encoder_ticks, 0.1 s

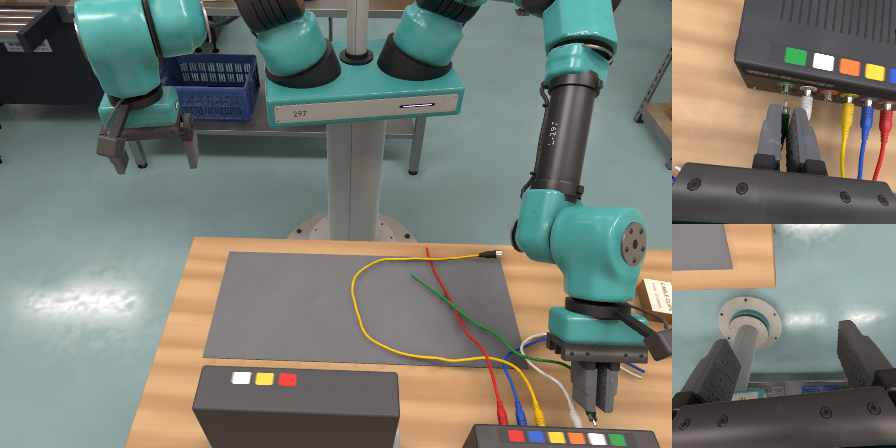R joints 6 22 112 -28 47 13, 544 -394 978, 0 0 -100, 0 -100 0, 94. L joints -5 66 69 -74 12 57, 929 140 862, 67 -11 -73, -16 -99 0, 9. Camera 1145 -199 1425, -69 8 -72, 12 99 0
2118,2303,3320,1732,2583,2198,94,1996,2794,2831,1205,2185,2696,9

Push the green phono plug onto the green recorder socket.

2118,2303,3320,1732,2583,2198,94,1994,2798,2819,1251,2186,2648,0
